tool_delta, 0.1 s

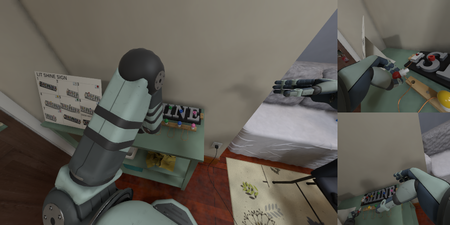R 304 172 253, -86 31 42, 50 26 83, 81, tips 13 -10 103, 18 89 104, 3 90 105, -11 90 102. L -186 487 433, 2 84 54, 85 27 -46, 17, tips 13 -24 104, 20 -53 105, 5 -55 105, -8 -34 48. Base. Camera 557, 0 72 69, 100 0 0

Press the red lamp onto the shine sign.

R500500500 L504499498501488516485t501491498i499505499m499505498r500500500 B500500500
